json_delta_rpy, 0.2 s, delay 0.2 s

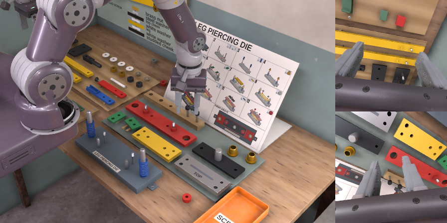R 447 -255 170, -1 1 -100, -64 77 1, 40. L 398 504 162, 0 0 -100, 0 100 0, 94. Base. Camera -303 -929 934, 56 56 -61, 71 -71 0

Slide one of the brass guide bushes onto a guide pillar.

{"right": {"position": {"x": 24.3, "y": -35.7, "z": -19.4}}}
